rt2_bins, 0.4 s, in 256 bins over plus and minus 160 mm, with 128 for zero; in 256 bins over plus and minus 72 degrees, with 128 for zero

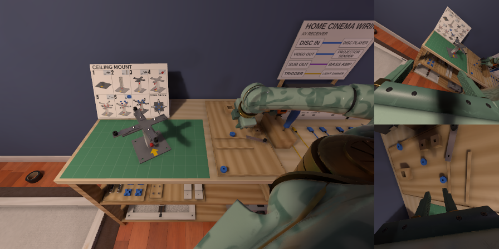R 354 -518 124, 33 -35 -88, -75 47 -47, 30. L 292 367 317, 67 -56 -48, -47 -83 32, 110. Base. Head -40 43. Camera 140 -53 531, 57 -47 -68, -64 -77 0

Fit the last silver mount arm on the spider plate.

0 61 70 111 114 165 179 186 128 128 128 128 128 128 0 128 128 128 128 128
